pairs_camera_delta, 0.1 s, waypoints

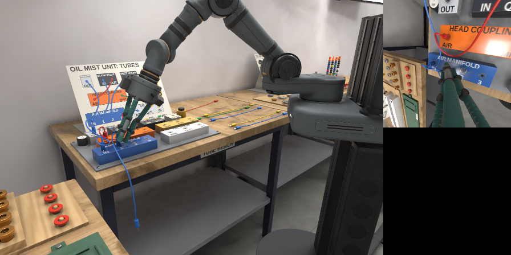R -223 32 807, -43 90 7, -1 -8 100, 15. Base. Camera 1184, 0 -94 -33

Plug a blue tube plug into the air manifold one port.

position x=+0 y=-3 z=+1 rotation rx=+0.1 ry=+0.0 rz=+0.3 grip=+10
